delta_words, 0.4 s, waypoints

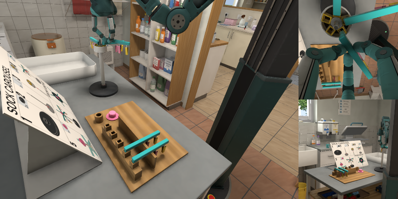R -161 181 709, 8 100 5, 98 -8 16, 11, tips 0 -12 151, 16 9 153, -9 5 152. Base. Camera 449, 5 56 83, 100 -9 0

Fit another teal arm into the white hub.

R down 8 tipaway 0 close 11t500504498i490493495m507496496 B501500501
